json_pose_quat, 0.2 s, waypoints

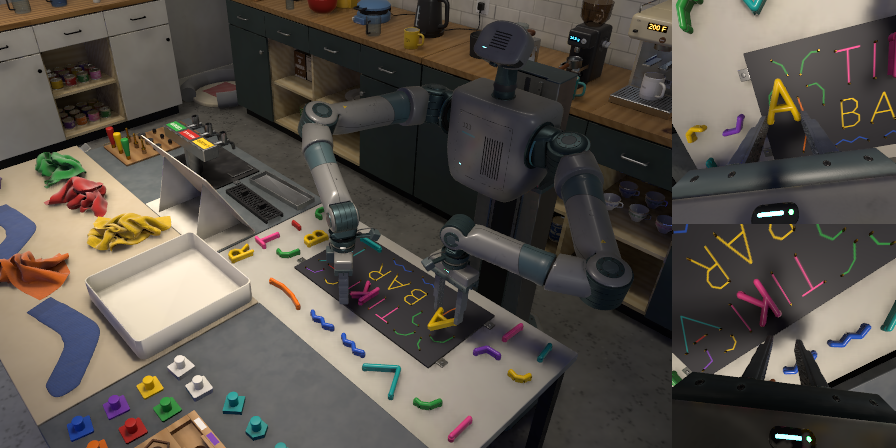R 649 -31 65, -1 -1 -100, 66 75 -1, 40. L 499 217 74, 0 1 -100, -6 -100 -1, 61. Base. Camera 1480 905 1171, -54 -62 -57, -75 66 -1
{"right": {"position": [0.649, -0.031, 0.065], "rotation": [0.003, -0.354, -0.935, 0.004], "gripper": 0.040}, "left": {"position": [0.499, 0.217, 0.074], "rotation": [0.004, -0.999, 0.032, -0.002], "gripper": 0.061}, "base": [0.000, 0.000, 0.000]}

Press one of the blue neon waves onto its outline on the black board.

{"right": {"position": [0.686, -0.034, 0.062], "rotation": [0.000, -0.517, -0.856, 0.001]}, "left": {"position": [0.475, 0.141, 0.074], "rotation": [0.000, -1.000, 0.021, 0.002], "gripper": 0.047}}
